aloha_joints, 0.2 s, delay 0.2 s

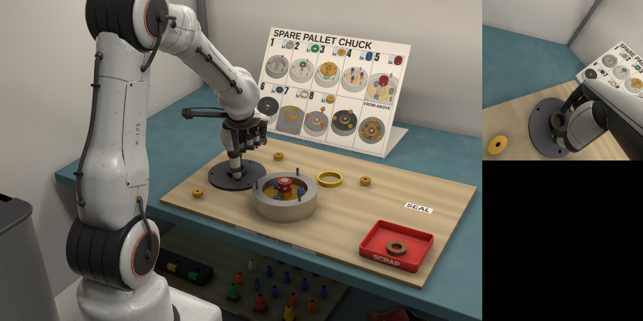R joints -6 14 119 43 21 -71, 615 135 41, 0 0 -100, 87 49 0, 26, tips 21 34 177, 22 101 178, 9 61 94, -14 58 84, -30 58 76. Torso joints 481. Base. Camera -450 -595 776, 72 49 -49, 53 -85 -6
[-0.113, 0.250, 2.073, 0.754, 0.364, -1.237, 0.19, 0.021, 0.034, 0.177, 0.022, 0.101, 0.178, 0.009, 0.061, 0.094, -0.014, 0.058, 0.084, -0.030, 0.058, 0.076, 0.481, 0.000, 0.000, 0.000]

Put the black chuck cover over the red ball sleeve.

[-0.115, 0.232, 2.066, 0.692, 0.384, -1.182, 0.08, 0.022, 0.050, 0.174, 0.024, 0.086, 0.175, 0.009, 0.062, 0.090, -0.015, 0.059, 0.080, -0.030, 0.059, 0.073, 0.481, 0.000, 0.000, 0.000]
